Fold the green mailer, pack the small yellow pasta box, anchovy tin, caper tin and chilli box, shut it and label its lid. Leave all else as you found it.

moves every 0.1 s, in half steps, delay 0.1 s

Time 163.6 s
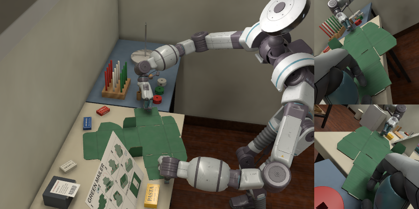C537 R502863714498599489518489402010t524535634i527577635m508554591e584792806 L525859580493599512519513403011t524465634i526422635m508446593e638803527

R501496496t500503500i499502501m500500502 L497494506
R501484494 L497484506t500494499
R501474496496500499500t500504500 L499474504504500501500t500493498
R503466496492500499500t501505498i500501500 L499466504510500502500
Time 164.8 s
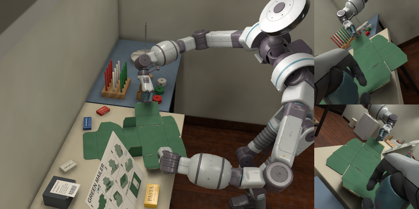C537 R502849710499598479518479404007t524539632i526579635m508554592e584789808 L524845584491597523519524405006t524460632i526422635m508446593e638800526

R503492480 L497492520t501498500
R501500494t500503500 L499500504
R496502522t501501501 L504502478t502499501
R495500542t501500502 L511500457t501500501
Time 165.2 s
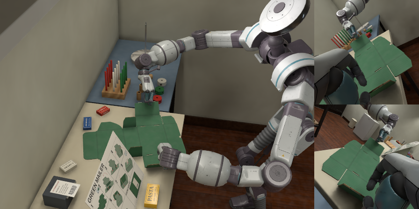C537 R503847707499598479518479404004t524542631i526579635m508554592e584789808 L524843586491597523518524405004t524459632i526422635m508446593e638800525

R511492530502500500500t500497502 L521492475496500499500t500503501
R535488500506500499500t500496501 L532490512492500499500t499504501
R557490475510500502500e513480520 L543490544490500498500e523482482
R569494467510500502500t500498500e516478523 L552492554490500498500
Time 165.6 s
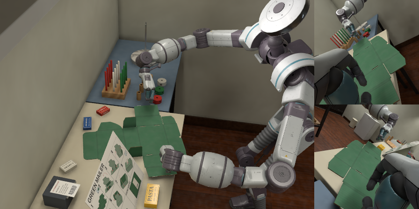C537 R507845711499598481517482403007t524539633i526579635m508554592e587786813 L529842584492598520519521404007t525461633i526422635m508446593e642797522

R572498462508500501500 L552498562492500499500
R570508457506500499500 L550506563494500499500
R569518451504500499500 L547516571
R567522451504498501500 L545520571498502500500
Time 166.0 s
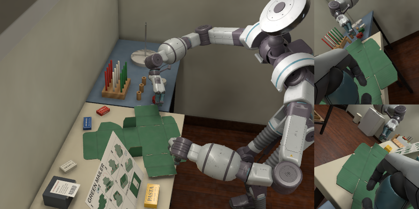C537 R522846703498599487517488402008t524538633i526579635m508554592e590785815 L539842597493599513519515403008t524462633i526422635m508446593e647797520

R544514467 L528516548
R516504489
hold
R498502500
